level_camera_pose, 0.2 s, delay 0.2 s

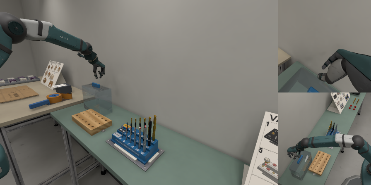R -289 218 955, -17 97 15, 64 0 77, 7, tips 15 31 124, 16 63 125, 7 43 74. Base. Camera 460, 1 33 94, 100 -2 0
R428554489483597515564500577007t500500500i500500500m500500500 B500500500

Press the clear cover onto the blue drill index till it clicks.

R427555485483597515564499577007i500501500
